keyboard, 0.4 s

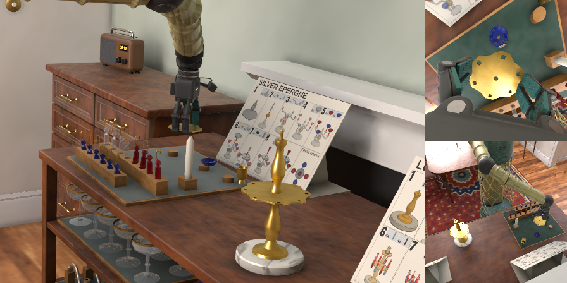R -45 518 2057, 1 100 0, -25 1 -97, 95. Base. Camera 657, 2 26 96, 100 -7 0

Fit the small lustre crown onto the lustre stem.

> d22 r51 s73 e4 x10
